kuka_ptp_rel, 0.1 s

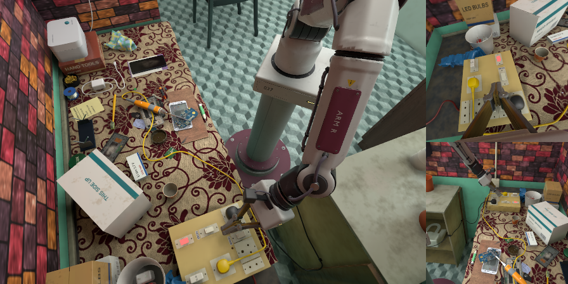R joints -13 46 97 -72 35 -61, 675 2 101, 46 -45 -77, -70 -71 -1, 0. Camera 796 3 743, -47 -20 -86, -41 91 1

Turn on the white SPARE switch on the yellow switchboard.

PTP_REL {A1 -1.01, A2 0.56, A3 -0.19, A4 0.08, A5 0.43, A6 0.91}
